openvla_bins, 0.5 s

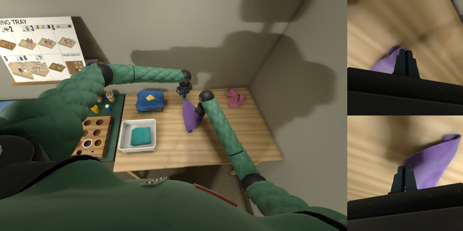R 205 1 964, 6 51 86, -83 51 -24, 4. L 83 -150 1062, 5 51 86, 83 -51 25, 4. Base. Camera 1678, 0 -55 -84

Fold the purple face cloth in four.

138 82 103 146 119 75 2 107 104 89 148 122 76 2 128 128 128
